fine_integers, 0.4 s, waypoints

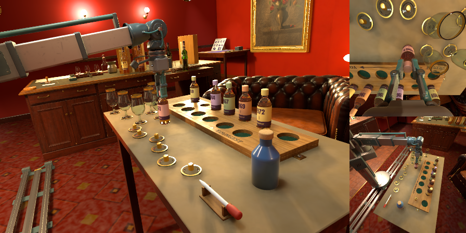R 525 -564 124, -1 0 -100, 77 64 -1, 19. Base. Camera -310 -791 309, 93 21 -31, 19 -98 -9
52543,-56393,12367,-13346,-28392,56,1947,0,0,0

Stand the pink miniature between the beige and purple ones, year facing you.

55122,-59267,17808,-12974,-28565,59,0,9,5,-1
